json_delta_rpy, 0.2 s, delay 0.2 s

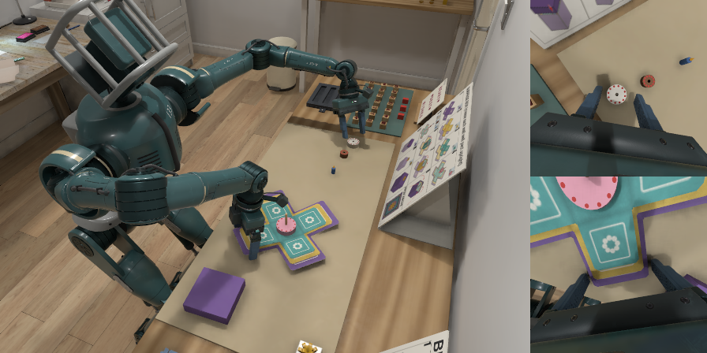R 384 -64 24, -10 -10 -99, 71 -71 0, 109. L 542 466 57, 29 -29 -91, -71 -71 0, 57. Base. Camera 724 -663 837, -31 69 -66, 92 39 -3

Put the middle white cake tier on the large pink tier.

{"right": {"position": {"x": -0.5, "y": -2.2, "z": 12.3}, "rotation": {"roll": 0.3, "pitch": 0.0, "yaw": 0.0}, "grip": 0.95}}
